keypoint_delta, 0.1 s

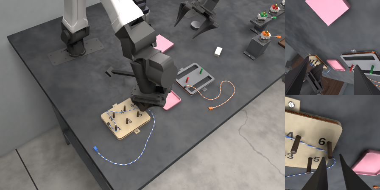R 45 627 432, 31 94 -13, 39 0 92, 24. L 187 541 699, -48 75 -45, 88 40 -26, 75. Camera 651, 5 80 60, 100 -7 0

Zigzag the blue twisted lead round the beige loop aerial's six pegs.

R500500499507500513495500485
